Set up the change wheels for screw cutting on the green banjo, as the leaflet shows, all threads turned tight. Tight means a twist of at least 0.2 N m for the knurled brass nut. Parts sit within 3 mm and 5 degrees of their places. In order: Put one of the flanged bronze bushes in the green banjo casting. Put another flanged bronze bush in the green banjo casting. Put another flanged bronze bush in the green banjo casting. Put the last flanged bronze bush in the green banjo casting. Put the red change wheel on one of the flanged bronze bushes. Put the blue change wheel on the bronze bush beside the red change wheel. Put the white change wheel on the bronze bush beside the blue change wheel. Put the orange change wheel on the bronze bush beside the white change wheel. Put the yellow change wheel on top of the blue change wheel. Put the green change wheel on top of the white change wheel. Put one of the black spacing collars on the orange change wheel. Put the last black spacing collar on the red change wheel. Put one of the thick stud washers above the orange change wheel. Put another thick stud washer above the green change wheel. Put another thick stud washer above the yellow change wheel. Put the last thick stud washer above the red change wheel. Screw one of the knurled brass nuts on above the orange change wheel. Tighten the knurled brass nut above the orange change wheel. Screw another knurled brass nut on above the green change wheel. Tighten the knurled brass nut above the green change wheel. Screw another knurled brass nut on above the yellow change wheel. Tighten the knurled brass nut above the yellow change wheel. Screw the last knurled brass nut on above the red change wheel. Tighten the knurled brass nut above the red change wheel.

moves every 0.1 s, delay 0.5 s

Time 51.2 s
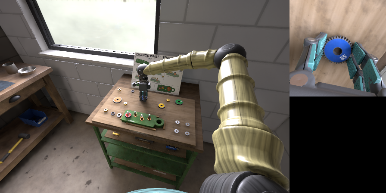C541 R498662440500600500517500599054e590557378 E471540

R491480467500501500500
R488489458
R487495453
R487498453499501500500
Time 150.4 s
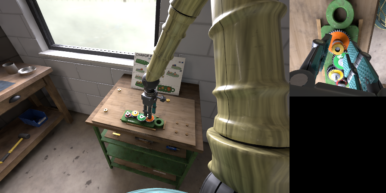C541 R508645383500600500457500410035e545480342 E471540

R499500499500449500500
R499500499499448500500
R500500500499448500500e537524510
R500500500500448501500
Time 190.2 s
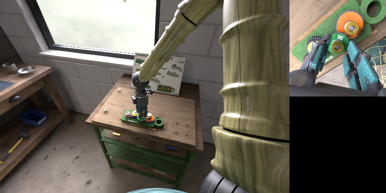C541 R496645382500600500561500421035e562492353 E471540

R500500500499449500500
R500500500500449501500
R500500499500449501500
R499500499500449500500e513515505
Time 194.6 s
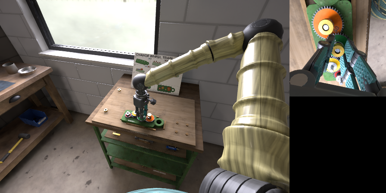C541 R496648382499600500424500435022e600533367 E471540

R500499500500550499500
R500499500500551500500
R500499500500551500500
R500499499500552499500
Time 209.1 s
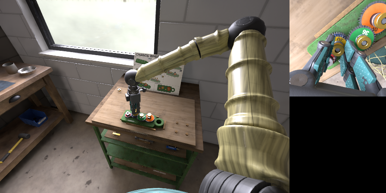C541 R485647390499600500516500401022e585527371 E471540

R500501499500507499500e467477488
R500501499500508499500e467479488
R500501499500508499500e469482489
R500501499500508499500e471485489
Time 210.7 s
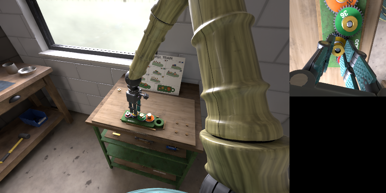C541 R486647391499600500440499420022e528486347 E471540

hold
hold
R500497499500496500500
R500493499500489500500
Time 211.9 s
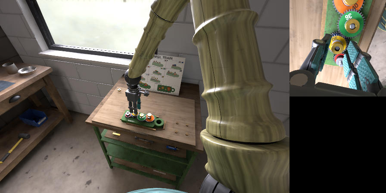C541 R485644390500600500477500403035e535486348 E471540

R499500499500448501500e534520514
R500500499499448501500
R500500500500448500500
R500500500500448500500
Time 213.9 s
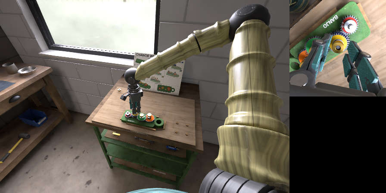C541 R485645390500600500437500578035e587526370 E471540

R499500500500449500500
R500500499500448500500
R500499499500448500500
R500499500500448500500
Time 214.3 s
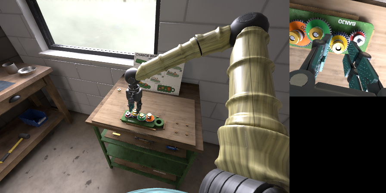C541 R485645390500600500402500519035e590531371 E471540

R499500500500453500500
R500501499500461500500
R500501499500472500500
R500504500500484500500
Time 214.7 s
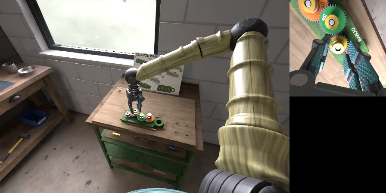C541 R485645390500600500417500444035e592535372 E471540

R500507500500492500500
R499507500
R499505499
R500502499
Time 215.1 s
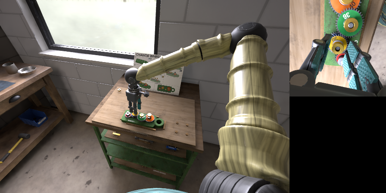C541 R485645390500600500466500406035e593538372 E471540

hold
hold
hold
R499499500500500500465
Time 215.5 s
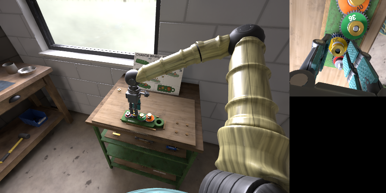C541 R485648390500600500470500405035e593539373 E471540

hold
hold
hold
R501500500500507500500
R500500500500520500500
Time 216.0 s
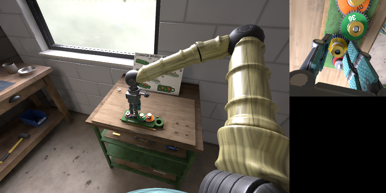C541 R485648390500600500470500405035e593539373 E471540

R500500500500533500500
R500500500500544500500
R500500500500550499500
R500500500500551499500
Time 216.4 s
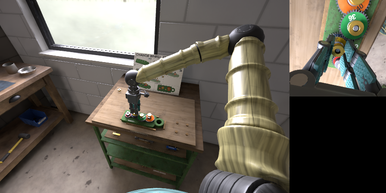C541 R485648390500600499466499406022e593539373 E471540

R500500500500551500500
R501500500500551500500
R501501500500551499500
R501501500500551499500
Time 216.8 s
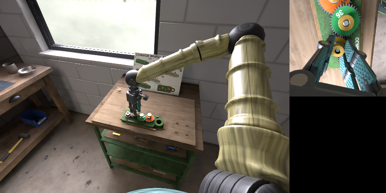C541 R485648390500600500418499443022e591536373 E471540

R500501500500551500500
R500501500500552500500
R501501500500552499500
R501501500500552499500
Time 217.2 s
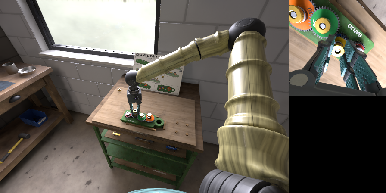C541 R485648390499600500402500517022e589532372 E471540

R501501500500551500500
R501501500500551500500
R501501500500551499500
R501501500500551499500
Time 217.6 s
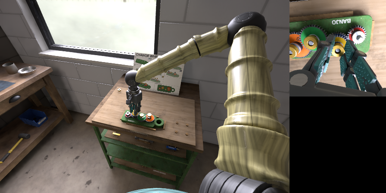C541 R485648390500600500442500581022e586528371 E471540

R501501500500551499500
R501501500500552499500
R501501500500553500500
R501501500500553500500
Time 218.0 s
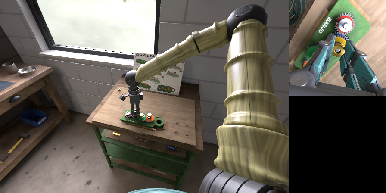C541 R485648390499600500507500600022e582522370 E471540

R501501500500553499500
R500501500500554499500
R500501500500555499500
R501501500500554499500e473477490
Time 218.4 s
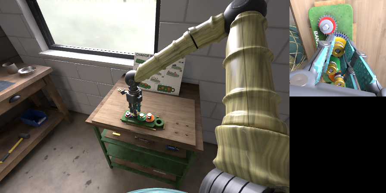C541 R485648391500600500582500557022e577516368 E471540

R501501500500553499500
R500501499500554499500
R500501499500553499500e465478487
R500501499500553499500
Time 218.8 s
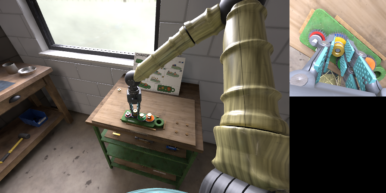C541 R485648391500600500598500479022e568508365 E471540

R500501499500554499500
R500501500499553499500
R500501500499553499500e459484484
R500501499500546499500e454484482
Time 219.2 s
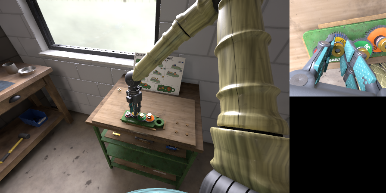C541 R485648390499600500552500415022e556498359 E471540

R500501499500537499500e448485479
R500500500500523499500e458490483
R500500500500509498500
R500500500500502499500
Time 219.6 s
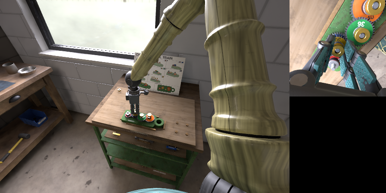C541 R485648391499600500473499404022e540490353 E471540

hold
R501500500500500500513
hold
R500500500
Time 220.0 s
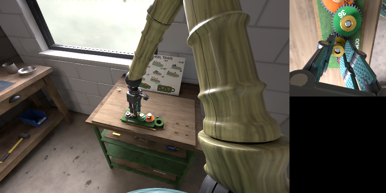C541 R486648391499600500440499420022e526486347 E471540

hold
R499500499500499500500
R500496499500494500500
R500492500500488500500
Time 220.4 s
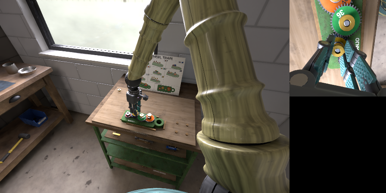C541 R485648391500600500439499421030e525486346 E471540

R500491500500480500500
R500493499500473500500
R500497500500464500500
R500500500500455500500
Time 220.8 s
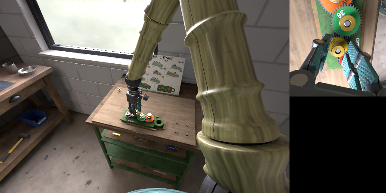C541 R485648390500600500440499420035e526486346 E471540

R500500500500450500500
R500500500500449500500
R499500500500449500500
R499500499500449500500e532518513
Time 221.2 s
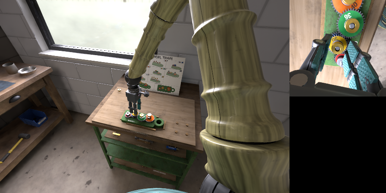C541 R485645390500600500471500404035e536486349 E471540

R500500499500450500500
R500500500500450500500
R500500500500449501500
R500500500500449501500
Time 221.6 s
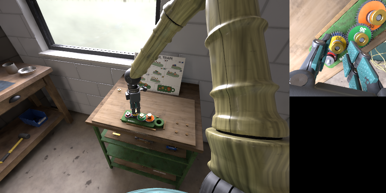C541 R485645390500600500545500411035e551493356 E471540

R500500500500449500500e523520510
R499500499500450500500
R499500499500450500500
R500500500500449500500
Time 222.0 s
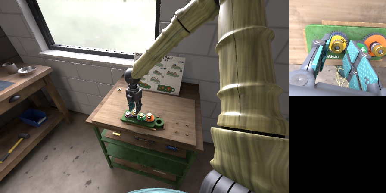C541 R485645391500600500598500478035e565502361 E471540

R500500500500449500500
R499500499500450500500
R499500499500449500500
R500500499500449500500
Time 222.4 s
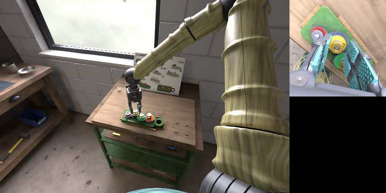C541 R485645390500600500585500553035e575511365 E471540

R500500500500449500500
R500500500500449500500
R500500500500449500500
R499499499500450500500
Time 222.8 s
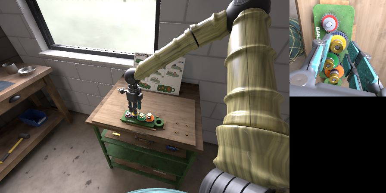C541 R485645390500600501523499597035e582519368 E471540

R499500499500449500500
R500500500500448500500
R500500500500449500500
R500500499500450500500
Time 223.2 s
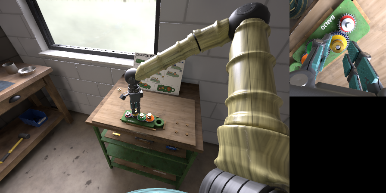C541 R485645390500600501448499585035e587525369 E471540

R499499499500449500500
R500499499500449499500
R500500500500449500500
R500500500500449500500
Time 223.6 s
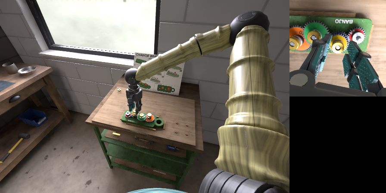C541 R485645390499600500403499524035e590531371 E471540

R500500500500455500500
R499500499500464500500
R499502499500475500500
R500504500500486500500
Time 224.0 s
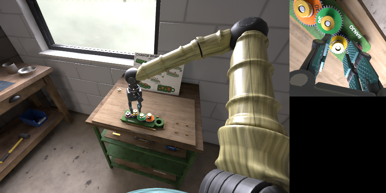C541 R485645390500600500410500457035e592535372 E471540

R500506500500494500500
R500507499500498500500
R499505499
hold
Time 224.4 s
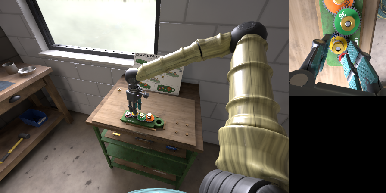C541 R485645390500600500455500411035e593537372 E471540

hold
R500499500500500500465
hold
hold
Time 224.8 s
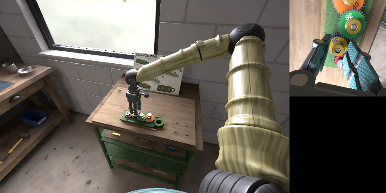C541 R485648390500600499460499408035e592538373 E471540

hold
hold
R500500500501510500500
R499500500501523500500
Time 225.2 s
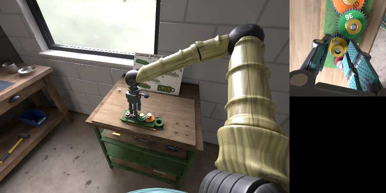C541 R485648390500600499460499408024e592539373 E471540

R499500500500536500500
R499500500500546500500
R499500500500551500500
R500500501500552500500
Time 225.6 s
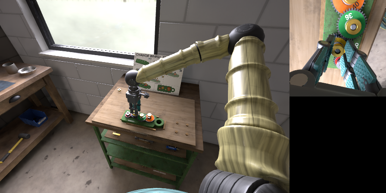C541 R485648390500600499458499409023e592538373 E471540

R500500501500552500500e486475495
R500500500500552499500
R500500500500552499500e486480496
R500499500500552499500
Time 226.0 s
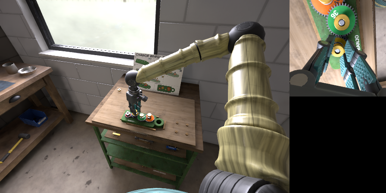C541 R485648390499600500410499456023e591535372 E471540

R500499500500551499500
R500499500500551499500
R500499500500551499500
R501499500500551499500
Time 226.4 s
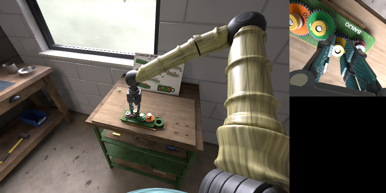C541 R485648390499600500405499533022e586527371 E471540

R501499500500551500500
R501499500500552500500e483481494
R501499500500553499500
R500499500500550499500e486486495
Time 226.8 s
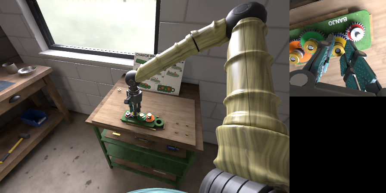C541 R485648390499600500456500590022e581521369 E471540

R500499500500547499500
R501499500500547500500
R501499499500550500500
R501499499500553499500
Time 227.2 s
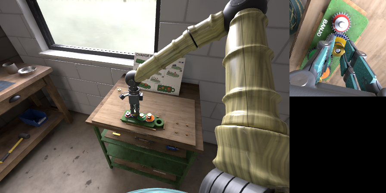C541 R485648390499600500524500597022e574513367 E471540

R501499499500554499500
R500499499500554499500
R500499499500554499500e466478487
R501499499500554499500e463478485
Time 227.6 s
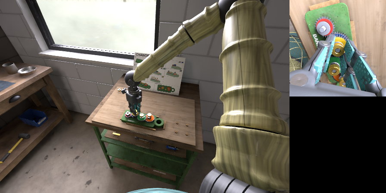C541 R485648390499600500589500546022e568507364 E471540

R501499499500553499500
R501499499500549499500e464483485
R500499499500542499500
R500499499499535499500
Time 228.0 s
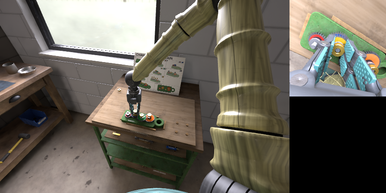C541 R485648390499600500597501476022e555498359 E471540

R500499499499530499500
R501499499500527499500
R500499499500526499500
R500499499499527499500
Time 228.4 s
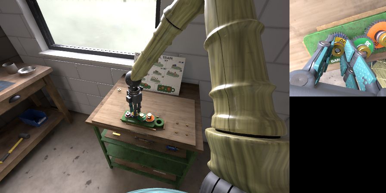C541 R485648390499600500553501415022e541490353 E471540

R500499499499528499500
R501499499500529499500
R501499499500529500500
R501499499500526500500
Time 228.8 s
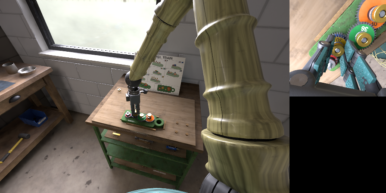C541 R485648390499600500506500400022e533488349 E471540

R501499499500521499500
R500499499500513499500
hold
hold
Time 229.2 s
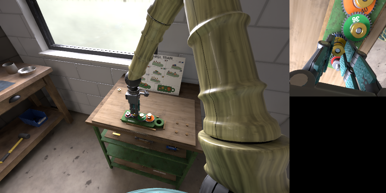C541 R485648390500600500471500404022e526486347 E471540

R501499499500501500510
R501499499500501500507
hold
hold
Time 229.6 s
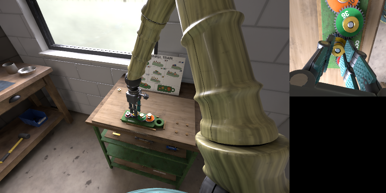C541 R485648390500600500448500414022e522485345 E471540

R499497501500498500500
R498487504500492500500
R495480509500484500500
R489483520500472500500
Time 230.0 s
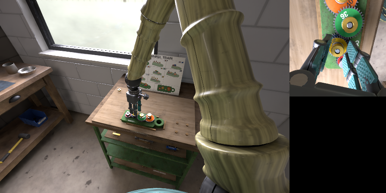C541 R485648390500600500448500415029e522485345 E471540

R484492531500462500500
R480498539500455500500
R478500542500450500500
R478500542500449500500
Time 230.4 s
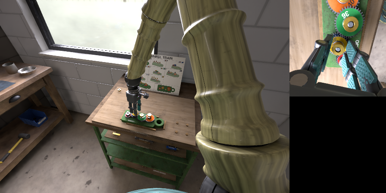C541 R485644392500600500455500411029e526483344 E471540

R478500542500450501500
R477500543500450501500
R478500542501450501500e507539526
R478500541501450501500e501537522
